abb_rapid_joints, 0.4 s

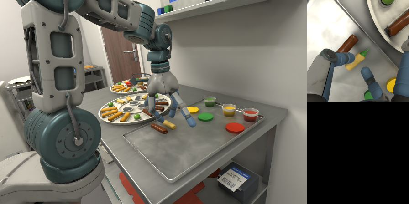R joints 40 -55 5 115 0 60 14, 502 -21 46, 0 0 -100, 100 2 0, 26, tips 0 -22 158, 124 0 138, 0 23 158, -124 0 138. Torso joints 469. Base. Camera 187 -472 320, 48 80 -37, 82 -56 -14
MoveAbsJ [40.0,-55.1,5.1,114.9,-0.2,59.8,14.1], vmax, fine, tool0;
g_MoveTo 26.0;
Set_thumb [0.0,-22.2,157.8];
Set_index [124.1,0.0,138.1];
Set_middle [0.0,22.8,158.0];
Set_ring [-123.8,0.0,138.2];
Set_torso [469.3];
Set_base [0.0,0.0,0.0];

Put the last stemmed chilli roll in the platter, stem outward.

MoveAbsJ [40.4,-54.7,5.5,115.5,-0.7,58.7,14.6], vmax, fine, tool0;
Set_index [124.2,0.0,138.4];
Set_middle [0.0,22.5,157.9];
Set_ring [-123.5,0.0,138.3];
Set_base [0.1,0.0,0.0];
